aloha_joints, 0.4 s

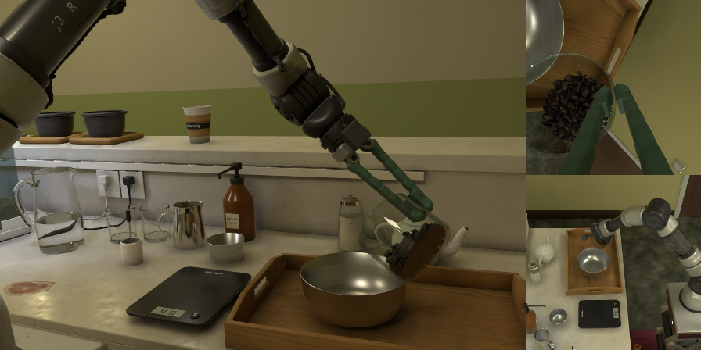R joints 26 37 0 99 -70 40 -10, 537 -417 208, 6 -71 -70, 62 -52 58, 3. Torso joints 249. Camera -224 -470 429, 90 37 -21, 37 -93 -5
[0.446, 0.639, -0.006, 1.732, -1.224, 0.701, -0.181, 0.03, 0.249]

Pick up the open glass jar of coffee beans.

[0.245, 0.745, -0.117, 1.745, -1.441, 0.877, -0.018, 0.00, 0.249]
